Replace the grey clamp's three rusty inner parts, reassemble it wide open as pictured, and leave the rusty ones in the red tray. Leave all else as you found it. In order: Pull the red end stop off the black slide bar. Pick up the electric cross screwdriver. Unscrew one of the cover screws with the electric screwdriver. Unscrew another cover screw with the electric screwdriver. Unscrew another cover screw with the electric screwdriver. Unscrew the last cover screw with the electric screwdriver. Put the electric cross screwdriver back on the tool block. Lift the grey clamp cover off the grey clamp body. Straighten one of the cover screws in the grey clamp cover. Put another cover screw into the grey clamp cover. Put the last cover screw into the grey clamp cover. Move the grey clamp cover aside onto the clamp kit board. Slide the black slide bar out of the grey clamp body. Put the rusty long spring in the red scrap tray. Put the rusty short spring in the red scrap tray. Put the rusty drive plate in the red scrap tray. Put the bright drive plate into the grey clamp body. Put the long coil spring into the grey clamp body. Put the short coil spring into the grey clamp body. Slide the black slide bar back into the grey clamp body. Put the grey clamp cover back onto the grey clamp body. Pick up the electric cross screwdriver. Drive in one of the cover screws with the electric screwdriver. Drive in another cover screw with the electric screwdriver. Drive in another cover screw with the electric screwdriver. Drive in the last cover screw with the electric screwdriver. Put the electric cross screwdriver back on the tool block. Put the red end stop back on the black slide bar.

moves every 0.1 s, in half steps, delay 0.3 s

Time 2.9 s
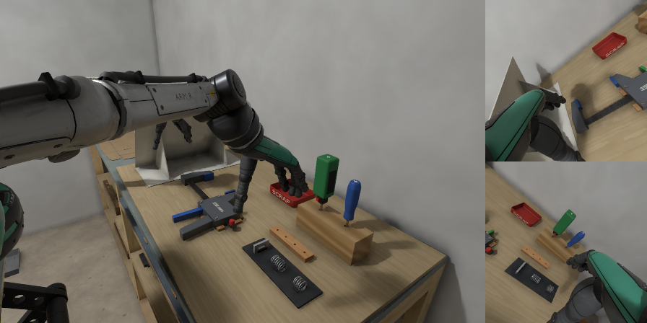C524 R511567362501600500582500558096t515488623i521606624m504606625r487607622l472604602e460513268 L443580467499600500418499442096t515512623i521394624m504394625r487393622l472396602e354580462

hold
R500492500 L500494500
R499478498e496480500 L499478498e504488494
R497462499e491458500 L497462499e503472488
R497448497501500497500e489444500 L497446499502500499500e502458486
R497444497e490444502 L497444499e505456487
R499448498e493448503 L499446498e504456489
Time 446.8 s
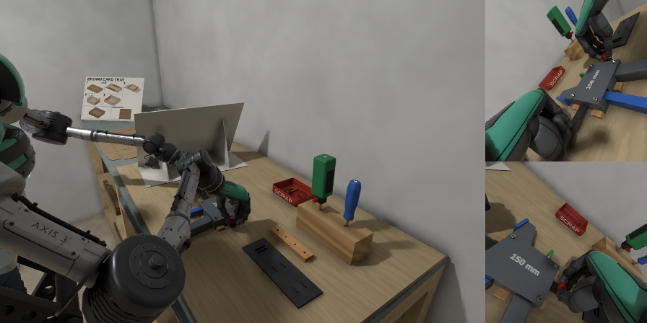C524 R495616412501600500585499553006t516536624i521560626m504554625r487552622l473553610e468571314 L467619454526597497404526509000t521456580i517450625m507457574r490460566l477462559e349568467

Rt501518493
hold
R498510501
R498504501
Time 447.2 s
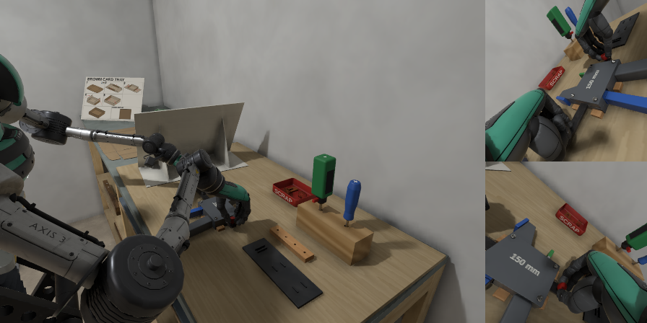C524 R495616412501600500585499553006t515536624i521560625m504554625r487552622l473553610e468571314 L467619454526596497404526509000t521456580i517449625m507457574r490460566l477462559e349568467

R497502499
hold
R498504496
R500504496
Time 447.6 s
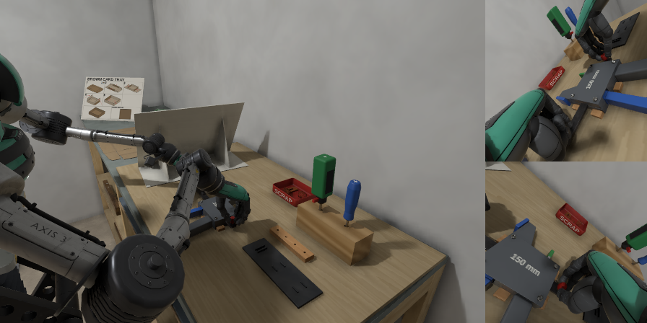C524 R495616412501600500585499553006t515537623i521561626m504554625r487552622l473553610e468571314 L467619454526596497404526509000t521456580i517450625m507457574r490460566l477462559e349568467

R501504497
R504504498
R504504500
R503504503
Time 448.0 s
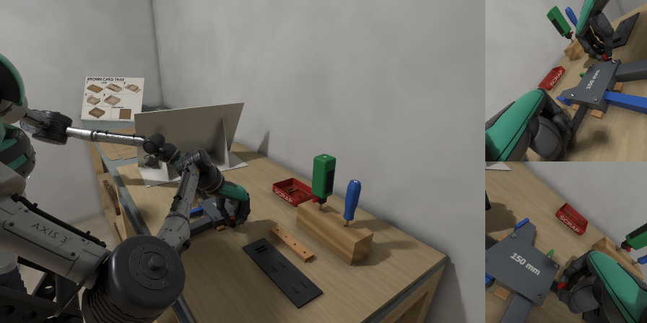C524 R495616412501600500585499553006t515537623i521561626m504554625r487552622l473553610e468571313 L467619454526597497404526509000t521456580i517450625m507457574r490460566l477462559e349568467

hold
R501504502t501516494i500486495
R499504503 Li499496501
R498504501
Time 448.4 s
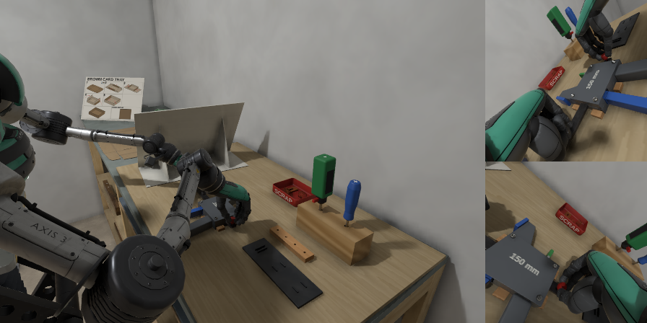C524 R495616412501600500585499553006t515537623i521561626m504554625r487552622l473553610e468571314 L467619454526596497404526509000t521456580i517450625m507457574r490460566l477462559e349568467

R500506500
R502508499 Li499495501
R502512499
R501516497
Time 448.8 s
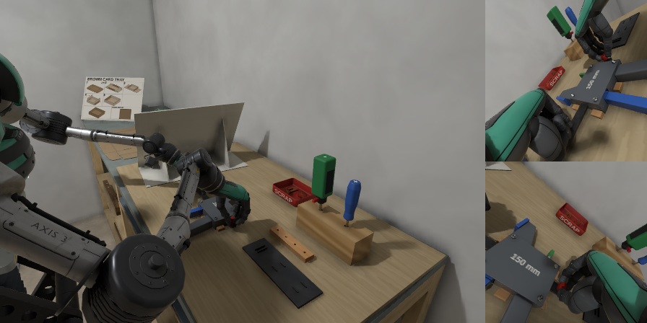C524 R495616412501600500585500553005t515537623i522560626m504554625r487552622l473553610e468571314 L467619454526597497404526510000t521456580i517450625m507457574r490460566l477462559e349568467

R501518497
hold
R502516499 Li500497500
hold
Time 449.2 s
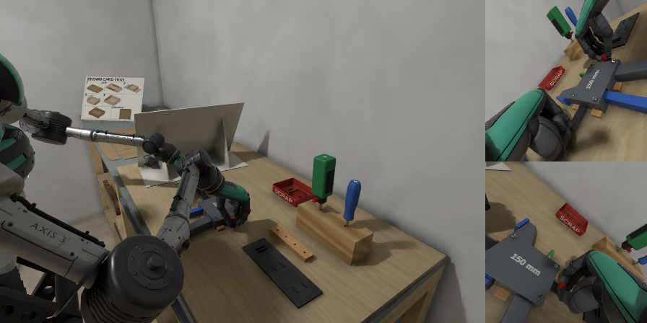C524 R495616412501600500584499553005t515537623i522560626m504554625r487552622l473553610e468571314 L467619454526597497404526509000t521456580i517449625m507457574r490460566l477462559e349568467

Rt503516495i498487495
R500508500 Li499498500
R498502501
R498502501
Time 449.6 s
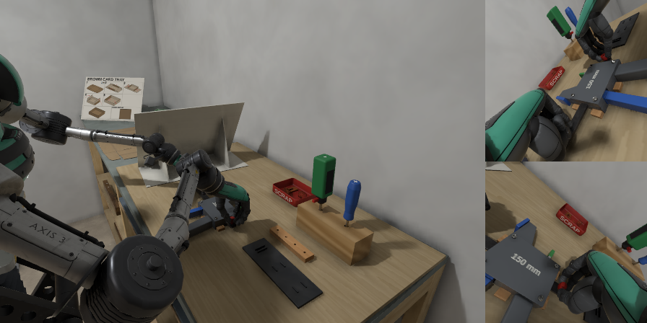C524 R495616413501600500584499554005t515537623i522560626m504554625r487552622l473553610e468571314 L467619454526596497404526509000t521456580i517449625m507457574r490460566l477462559e349568467

R498502496
R499502494
R502502495
R503504497 Li499496501
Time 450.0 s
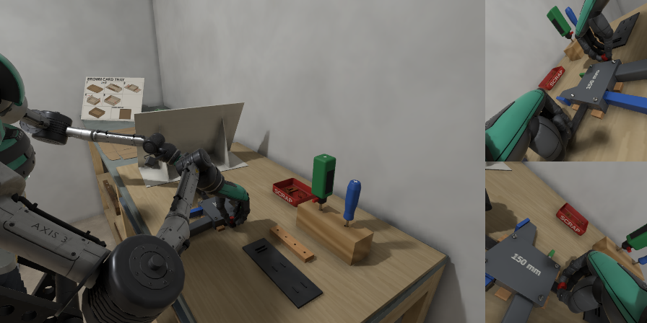C524 R495616413501600500585499553005t516536624i522560626m504553625r487552622l473553610e468571314 L467619454526596497404526509000t521456580i517450625m507457574r490460566l477462559e349568467

R505504498
R507504501
R506504504 Li499495501
R502504505
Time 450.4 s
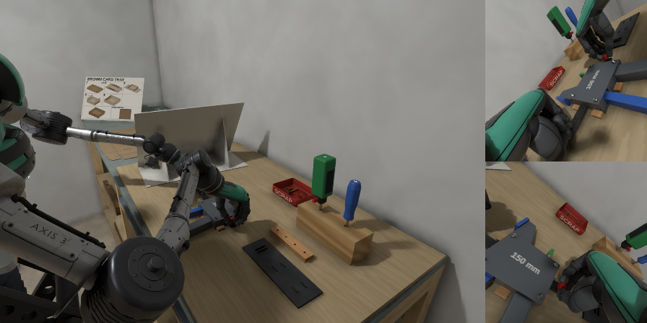C524 R495616412501600500584499553005t516537624i522561626m504554625r487552622l473553610e468571313 L467619454526596497404526509000t521456580i517450625m507457574r490460566l477462559e349568467

R501504506
R498504505
R496504502
R497504499
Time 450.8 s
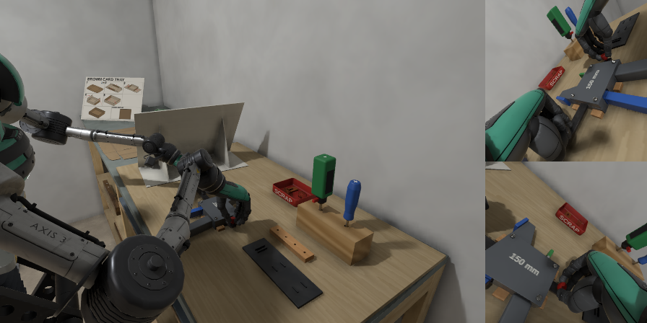C524 R495616412501600500585500553005t516537624i522560626m504553625r487552622l473553610e468571314 L467619454526597497404526509000t521456580i517449625m507457574r490460566l477462559e349568467

R501508497
R501512497
R499516498
R499516498
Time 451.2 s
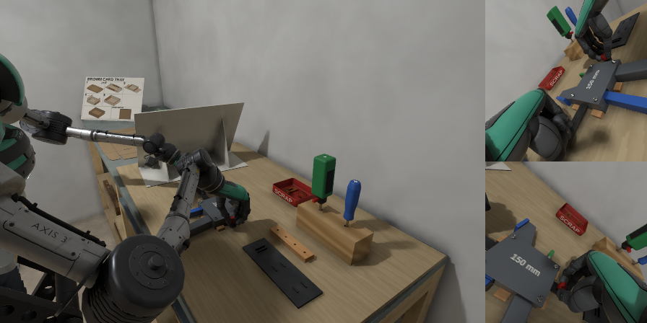C524 R495616413501600500585499553005t516537624i522560626m504553625r487552622l473553610e468571314 L467619454526597497404526510000t521456580i517450625m507457574r490460566l477462559e349568467

R499516498
hold
Li499496500
R499514498
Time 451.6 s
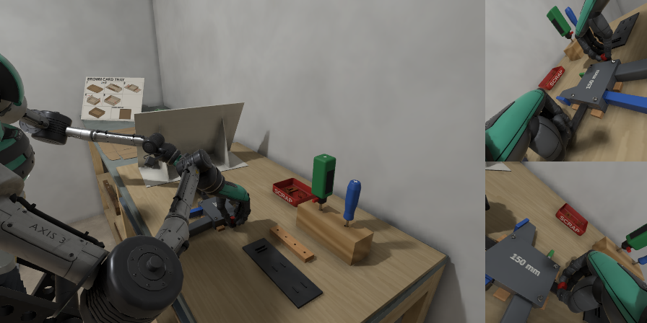C524 R495616412501600500585499553005t516537624i522560625m504553625r487552622l473553610e468571314 L467619454526597497404526509000t521456580i517449625m507457574r490460566l477462559e349568467

R499502498
R501490497e508492499
R505484496e509488496
R508484494t501513495m501497498 Li499496501
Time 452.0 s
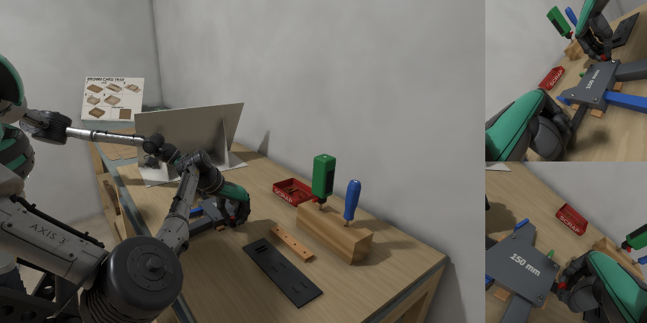C524 R495616412501600500585499553005t516537624i522560625m504553625r487552622l473553610e468571314 L467619454526597497404526509000t521456580i517449625m507457574r490460566l477462559e349568467

R509494491t501510497i499489497m501498499
R511504491
R510504493i499489496m500498499
Rt501511496
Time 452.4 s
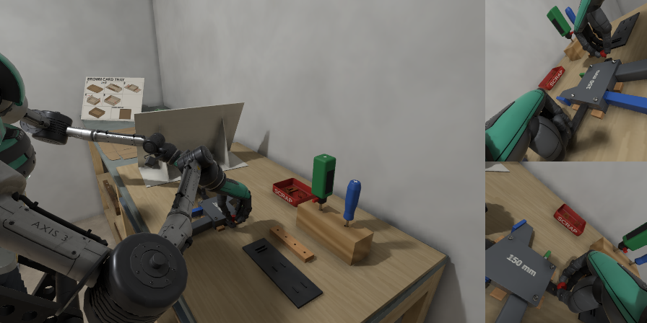C524 R496613411501600500585500553006t516536624i522560625m504554625r487552622l473553610e469570313 L467619454526597497404526510000t521456580i517450625m507457574r490460566l477462559e348568467

Li499497500
R500500500
R498500501
R491504509
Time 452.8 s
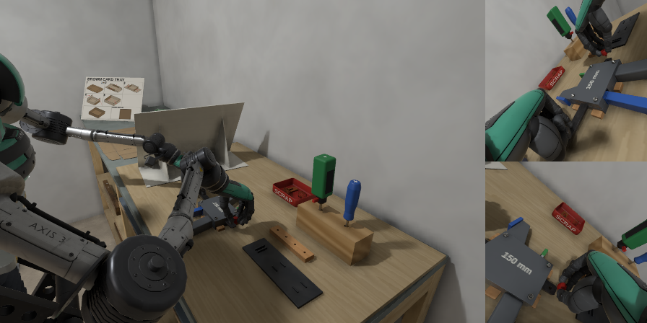C524 R498614410501600500585500553006t516536624i522560625m504554625r487552622l473553610e469569312 L467619454526597497404526509000t521456580i517450625m507457574r490460566l477462559e348568467

R483506516
R486506513 Li499496501
R494506505
R500508500
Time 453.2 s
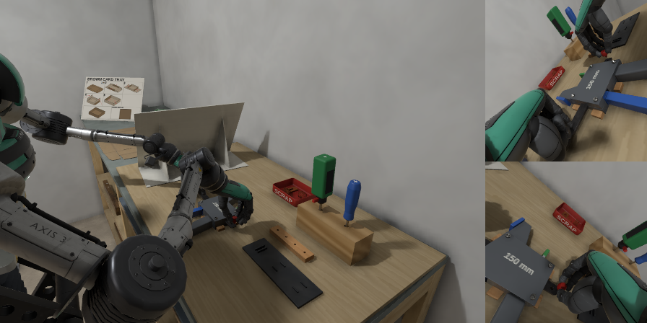C524 R496614411500600500585500553006t516536624i522560625m504554625r487552622l473553610e469570312 L467619454526597497404526509000t521456580i517450625m507457574r490460566l477462559e349568467

R503510501
R501514502
R500518500t501513496
R499518498t502515495i499489496
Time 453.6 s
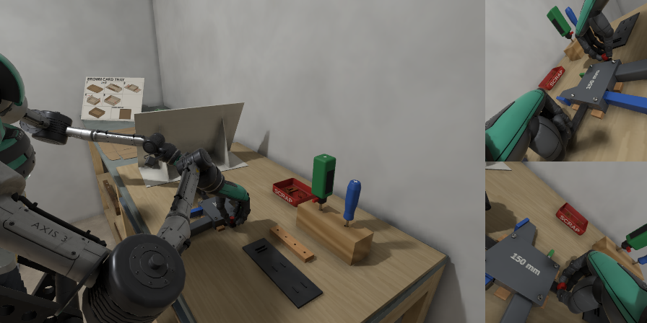C524 R495616412501600500585500553006t516536624i522560625m504554625r487552622l473553610e468571314 L467619454526597497404526509000t521456580i517450625m507457574r490460566l477462559e349568467

Rt502517494i498488496 Li500498500
Rt502518494i498487496m500498500
Rt501517494i499487495
R501512497i499485494m500499500 Li500499500
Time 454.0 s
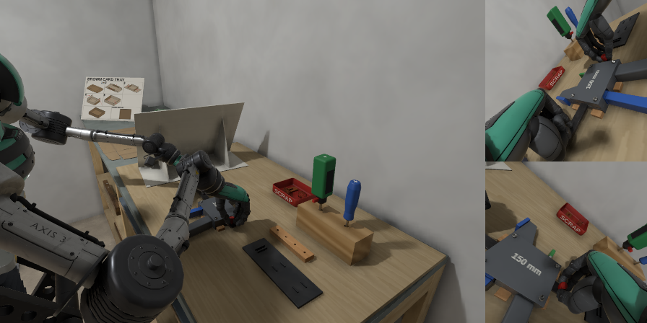C524 R495617413501600500584499554005t516536624i522559625m504552624r487552622l473553610e468571314 L467619454526596497404526509000t521456580i517449625m507457574r490460566l477462559e349568467

R503510497
R505510496
R505508498 Li499498500
R504508500t499516494
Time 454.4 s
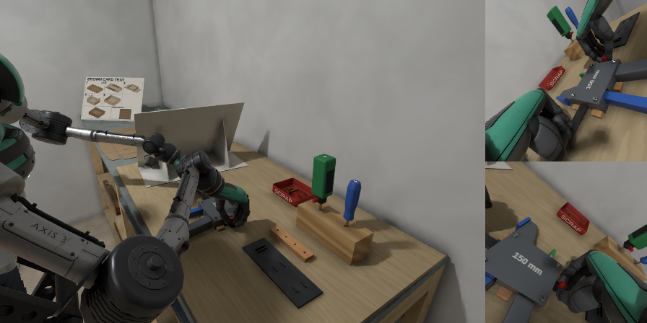C524 R495617413501600500584499554005t517536624i521560625m504552625r487552622l473553610e468571314 L467619454526596497404526509000t521456580i517450625m507457574r490460566l477462559e349568467

R503508501 Li499497500
R502508499
R501508497
R500508496
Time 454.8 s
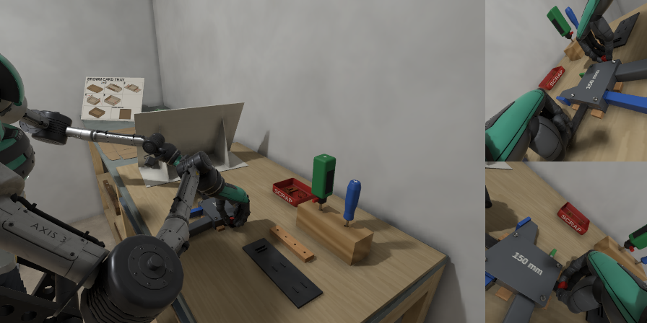C524 R495618413501600500584499554005t517536624i521560625m504552625r487552622l473553610e468571314 L467619454526596497404526509000t521456580i517450625m507457574r490460566l477462559e349568467

R504508494 Li499496500
Rt498516494
hold
R504510498 Li499496501
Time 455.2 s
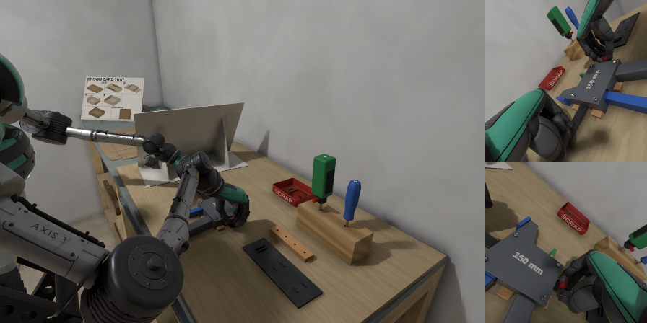C524 R495618413501600500584499554005t517537624i521561625m503552625r487552622l473553610e468571314 L467619454526596497404526509000t521456580i517451625m507457574r490460566l477462559e349568467

hold
hold
Rt499512496i500489496 Li499495501
Rt500504499i500496499m500499500
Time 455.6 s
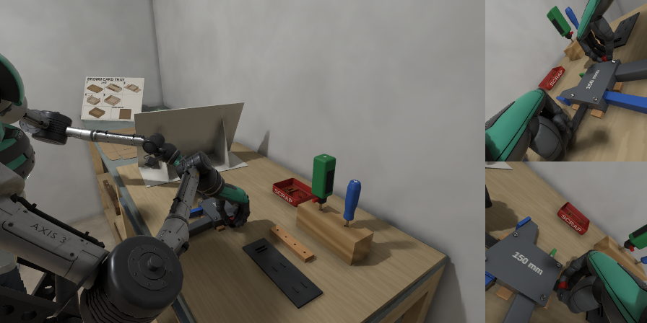C524 R495618413501600500584499554005t516536624i521560625m503553625r487552622l473553610e468571314 L467619454526596497404526509000t521456580i517450625m507457574r490460566l477462559e349568467

Rt500499500i500501500m500501500r500501500l500501500
Rt500499500i499502500r500502500l500502500
Rt500499500i499502500m500503500r500503500l500503500
Rt500498500i500502500m500504501r500503500l500503500
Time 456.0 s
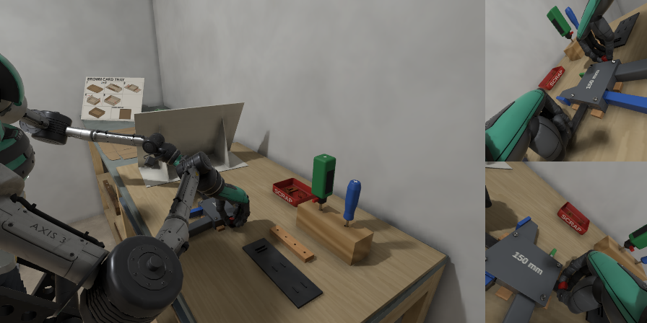C524 R495618413501600500584499554006t516536624i522561625m503553625r487552622l473553610e468571314 L467619454526596497404526509000t521456580i517450625m507457574r490460566l477462559e349568467

Rt500495500i500505500m500510501r500507500l500506500
Rt500493500i500505500m500513501r500509500l500511500
Rt500496500i500503500m500516502r500509500l500510500 Li499494501
Ri500499500m500514502r500507500l500507500
